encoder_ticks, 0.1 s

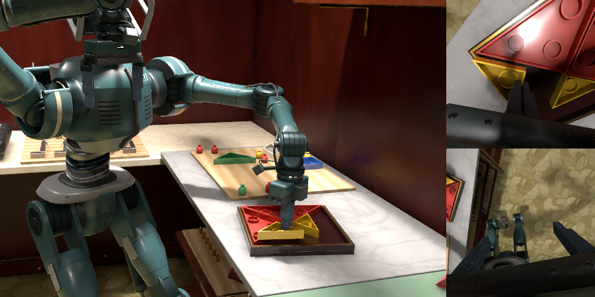R joints 153 46 -119 105 -46 100 -128, 355 -217 399, 0 0 -100, 0 -100 0, 110. L joints 87 26 -98 72 -89 80 -132, 555 152 63, -1 0 -100, -4 100 0, 2. Torso joints 369. Base. Camera 1242 -884 600, -63 73 -27, 75 66 3
3786,2570,699,3242,1526,3183,591,110,3034,2347,930,2863,1031,2960,545,2,369,0,0,2048

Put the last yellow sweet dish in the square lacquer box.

3786,2570,699,3242,1526,3183,591,110,3025,2346,928,2860,1026,2951,544,0,369,0,0,2048
